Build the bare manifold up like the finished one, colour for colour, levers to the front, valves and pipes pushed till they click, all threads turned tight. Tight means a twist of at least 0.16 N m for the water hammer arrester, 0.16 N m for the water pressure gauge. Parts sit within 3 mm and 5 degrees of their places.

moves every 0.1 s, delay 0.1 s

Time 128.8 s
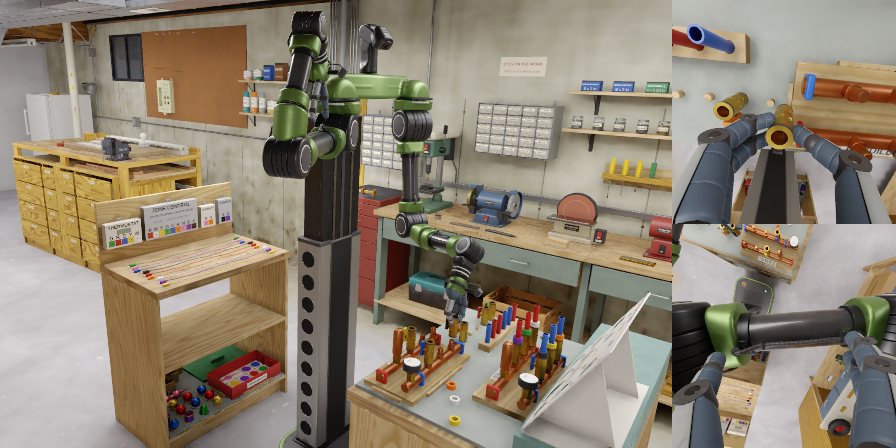C515 R486518616500600500471500404126t500425646i512574647m488574647e470541568 L600681639501600500436501423016t500515643i512483646m488482646e575627731

L471473454502500499500
L476474452
L480474450501500499500
L484478448501500499500
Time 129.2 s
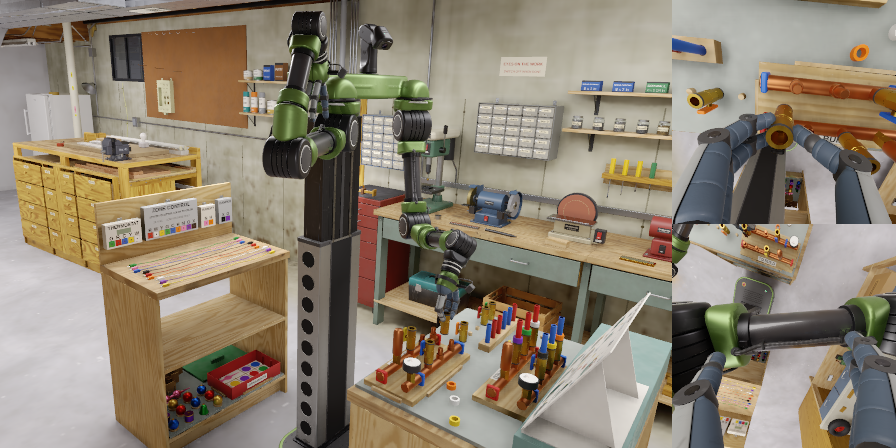C515 R486518616500600500471500404126t500425646i512574647m488574647e470541568 L589672623503600503436504424016t500515643i512483646m488482646e577625718

L487484449
L491499460501500499500
L495512476
L498516491
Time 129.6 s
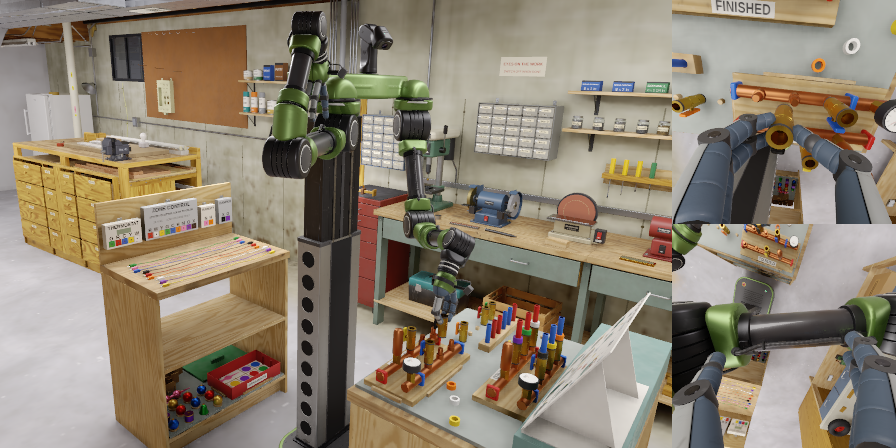C515 R486518616500600500471500404126t500425646i512574647m488574647e470541568 L584666606504600505436506424016t500515643i512483646m488482646e578619702

L499511498
hold
hold
L500499502t500472485
